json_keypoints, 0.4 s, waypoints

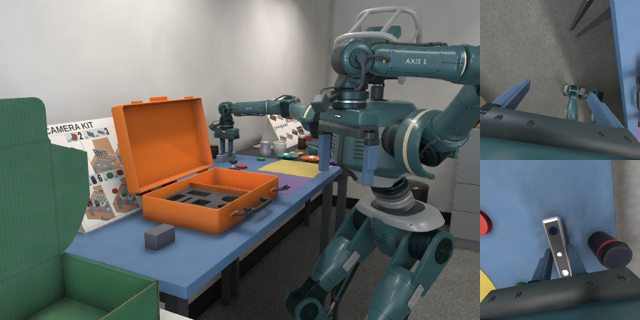R 158 -768 33, -1 -1 -100, 48 -88 0, 29. L 461 352 229, 0 0 -100, 0 -100 0, 110. Base. Camera 1002 941 417, -46 -86 -21, -88 47 1
{"right": {"points": [159.1, -767.7, 152.8, 146.0, -747.0, 32.8, 169.4, -789.8, 32.8]}, "left": {"points": [461.3, 351.6, 348.7, 461.3, 286.7, 228.6, 461.4, 416.7, 228.7]}, "base": [0.0, 0.0, 0.000]}

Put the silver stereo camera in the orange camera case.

{"right": {"points": [159.6, -766.9, 172.8, 148.4, -749.6, 52.8, 168.0, -785.5, 52.8]}, "base": [-0.1, 0.2, 0.000]}
